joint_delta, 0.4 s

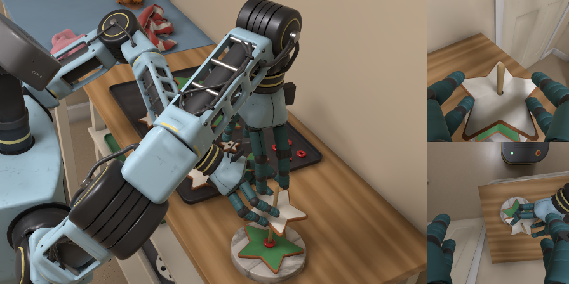R joints -17 145 50 75 140 -115 -60, 399 -259 369, 0 0 -100, 0 100 0, 112, tips 19 -66 131, 19 66 131, -19 66 131, -19 -66 131. L joints 119 6 -105 104 -126 54 -2, 499 -159 157, 72 -46 -53, -54 -84 0, 80, tips 19 48 131, 19 -48 131, -19 -40 131, -19 46 131. Torso joints 552. Base. Camera 73 -852 912, 31 73 -61, 93 -37 4

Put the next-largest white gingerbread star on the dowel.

R501499500501500500501500 L405474435509347507598501t500500500i500500500m500514499r500486500 B500500500
